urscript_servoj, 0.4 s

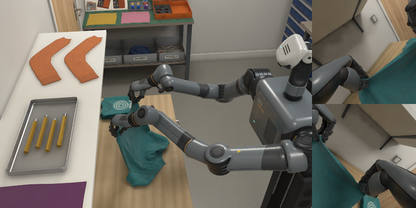R joints 7 41 7 111 27 -67 21, 603 -440 263, 27 -5 -96, 95 -17 28, 0, tips 15 39 123, 24 51 125, 6 52 126, -13 47 121. L joints 78 2 -71 52 34 -46 55, 700 -233 262, 24 -13 -96, -85 46 -27, 0, tips 15 -37 124, 24 -54 126, 6 -54 126, -13 -48 121. Torso joints 735. Base. Camera 682 815 1273, -12 -76 -64, -99 16 -2
servoj([0.1241, 0.7166, 0.1236, 1.9380, 0.4635, -1.1699, 0.3657]) # right
rq_move(255) # right
set_thumb([0.015, 0.039, 0.123]) # right
set_index([0.024, 0.051, 0.125]) # right
set_middle([0.006, 0.052, 0.126]) # right
set_ring([-0.013, 0.047, 0.121]) # right
servoj([1.3665, 0.0279, -1.2330, 0.9159, 0.5912, -0.7977, 0.9522]) # left
rq_move(255) # left
set_thumb([0.015, -0.037, 0.124]) # left
set_index([0.024, -0.054, 0.126]) # left
set_middle([0.006, -0.054, 0.126]) # left
set_ring([-0.013, -0.048, 0.121]) # left
set_torso([0.735])
set_base([0.000, 0.000, 0.0000])

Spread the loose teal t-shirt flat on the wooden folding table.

servoj([0.2009, 0.6998, 0.0449, 1.9014, 0.4454, -1.1697, 0.3722]) # right
set_thumb([0.023, 0.076, 0.103]) # right
set_index([0.022, 0.026, 0.112]) # right
set_middle([0.006, 0.039, 0.118]) # right
set_ring([-0.013, 0.048, 0.120]) # right
servoj([1.3188, 0.1230, -1.2103, 1.0208, 0.5449, -0.8446, 0.9837]) # left
set_thumb([0.022, -0.078, 0.102]) # left
set_index([0.022, -0.028, 0.113]) # left
set_middle([0.006, -0.040, 0.118]) # left
set_base([0.000, 0.000, -0.0578])
